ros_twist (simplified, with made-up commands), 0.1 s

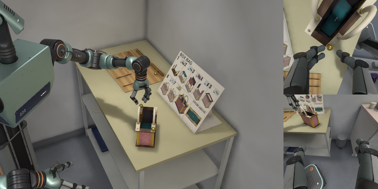R 411 -152 216, 50 71 -50, 82 -58 0, 126, tips 0 -75 146, 12 74 147, -12 74 147. L 432 441 166, 0 0 -100, -59 -81 1, 28, tips 0 23 145, 12 -22 146, -12 -23 147. Base. Camera 935 -774 1251, -30 73 -62, 92 39 1

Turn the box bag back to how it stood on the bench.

right_twist: {linear: {x: 0.000, y: 0.000, z: 0.000}, angular: {x: 0.00, y: 0.00, z: 0.00}}
right_gripper: {position: 0.126}
right_thumb: {thumb_x: 0.000, thumb_y: 0.000, thumb_z: 0.000}
right_index: {index_x: 0.000, index_y: 0.000, index_z: 0.000}
right_middle: {middle_x: 0.000, middle_y: 0.000, middle_z: 0.000}
left_twist: {linear: {x: 0.034, y: 0.013, z: 0.026}, angular: {x: -0.06, y: -0.07, z: -0.09}}
left_gripper: {position: 0.028}
left_thumb: {thumb_x: 0.000, thumb_y: 0.000, thumb_z: 0.000}
left_index: {index_x: 0.000, index_y: 0.000, index_z: 0.000}
left_middle: {middle_x: 0.000, middle_y: 0.000, middle_z: 0.000}
cmd_vel: {linear: {x: 0.000, y: 0.000}, angular: {z: 0.00}}
